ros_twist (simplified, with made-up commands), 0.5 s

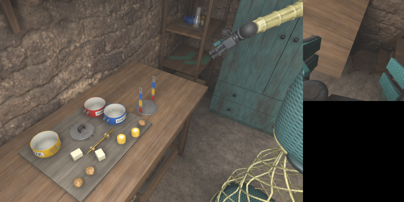R 679 -264 271, 66 17 -73, 30 -95 5, 112. Base. Camera 157 883 824, 51 -58 -63, -72 -69 4

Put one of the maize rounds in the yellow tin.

twist: {linear: {x: -0.001, y: 0.138, z: -0.001}, angular: {x: 0.00, y: 0.19, z: -0.03}}
gripper: {position: 0.112}
cmd_vel: {linear: {x: 0.000, y: 0.000}, angular: {z: 0.000}}
